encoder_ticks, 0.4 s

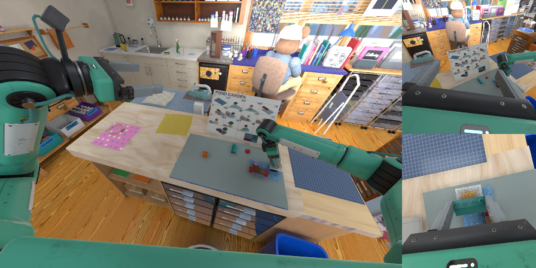R joints 67 46 -83 94 -121 108 152, 572 -363 107, -12 -49 -86, -97 25 0, 62. L joints 57 51 -16 140 -109 72 21, 484 170 552, 72 -65 -26, -69 -70 -17, 110. Torso joints 822. Base. Camera 137 5 696, 71 4 -70, 6 -100 0
2810,2570,1100,3123,673,3281,3781,62,2695,2630,1869,3642,805,2866,2289,110,822,0,0,2048

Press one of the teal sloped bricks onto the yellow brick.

2806,2568,1099,3117,672,3275,3779,53,2696,2628,1867,3639,803,2866,2288,110,822,0,0,2048
